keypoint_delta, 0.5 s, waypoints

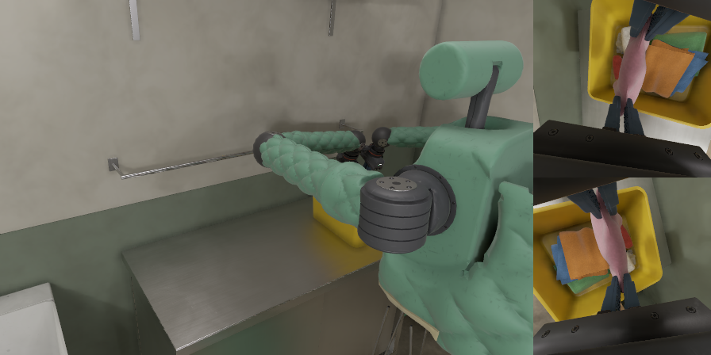R 456 691 1653, -19 94 30, -37 -35 86, 7. L 355 694 1612, -7 94 34, 37 34 -86, 8. Base. Camera 948, 1 40 92, 100 -3 0

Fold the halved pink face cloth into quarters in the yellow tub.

R505505501496497510500499502 L505505500496497512500499504 B500500500
